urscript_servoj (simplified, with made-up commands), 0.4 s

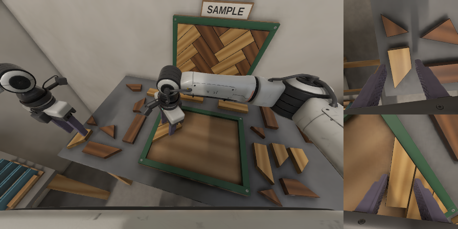R joints 78 12 -88 93 -106 87 -39, 440 18 43, 9 5 -100, 86 50 10, 54. L joints 110 73 -122 107 92 -75 19, 411 396 55, 0 0 -100, -22 -98 0, 60. Torso joints 388. Base. Head 0 52. Camera 145 0 500, 62 0 -78, 0 -100 0
right: servoj([1.3684, 0.2143, -1.5296, 1.6293, -1.8448, 1.5190, -0.6844])
right: rq_move(146)
left: servoj([1.9163, 1.2801, -2.1360, 1.8671, 1.5981, -1.3154, 0.3378])
left: rq_move(136)
set_torso([0.388])
set_base([0.000, 0.000, 0.0000])
set_head([0.0006, 0.9000])

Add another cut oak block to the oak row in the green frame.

right: servoj([1.4179, 0.2452, -1.4868, 1.6307, -1.7279, 1.6095, -0.7654])
right: rq_move(137)
left: servoj([1.9174, 1.2790, -2.1356, 1.8691, 1.5976, -1.3168, 0.3408])
set_base([0.000, 0.000, -0.0004])
set_head([-0.0009, 0.8991])
